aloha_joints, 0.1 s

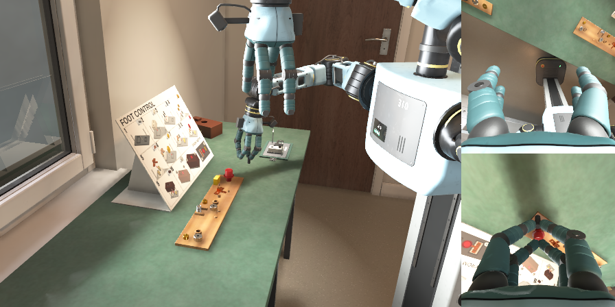R joints 110 102 -118 124 -100 75 99, 373 -402 93, 18 5 -98, -27 96 0, 4, tips 19 -11 131, 19 10 131, -19 6 130, -19 -5 131. L joints 149 25 -127 70 -41 105 -56, 468 187 453, 0 0 -100, 0 -100 0, 112, tips 19 66 131, 19 -66 131, -19 -66 131, -19 66 131. Torso joints 575. Base. Camera 629 797 617, -16 -91 -39, -99 16 2
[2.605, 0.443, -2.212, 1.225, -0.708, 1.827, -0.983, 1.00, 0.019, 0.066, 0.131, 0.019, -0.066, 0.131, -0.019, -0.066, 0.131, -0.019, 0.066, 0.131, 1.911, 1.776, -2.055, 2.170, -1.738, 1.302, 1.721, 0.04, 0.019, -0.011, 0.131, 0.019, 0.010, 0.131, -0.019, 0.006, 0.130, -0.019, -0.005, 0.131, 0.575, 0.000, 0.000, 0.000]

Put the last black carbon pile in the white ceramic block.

[2.605, 0.443, -2.212, 1.229, -0.709, 1.824, -0.982, 1.00, 0.019, 0.066, 0.131, 0.019, -0.066, 0.131, -0.019, -0.066, 0.131, -0.019, 0.066, 0.131, 1.961, 1.982, -2.036, 2.136, -1.750, 1.392, 1.541, 0.00, 0.019, -0.002, 0.127, 0.019, -0.004, 0.125, -0.019, -0.004, 0.125, -0.019, 0.007, 0.124, 0.576, 0.000, 0.000, 0.000]
